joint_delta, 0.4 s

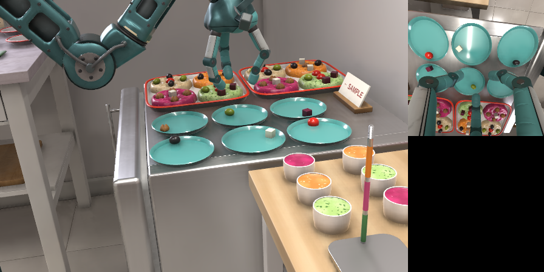R joints -19 32 107 -18 -101 -161, 539 121 967, 0 0 -100, -99 17 0, 55, tips 0 -35 153, 31 18 152, -31 18 153. Torso joints 662. Base. Camera 601 -752 1235, -14 90 -41, 99 11 -8

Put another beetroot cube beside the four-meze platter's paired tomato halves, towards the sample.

R568505526499472486501t500500500i500501500m500501500 B500500500
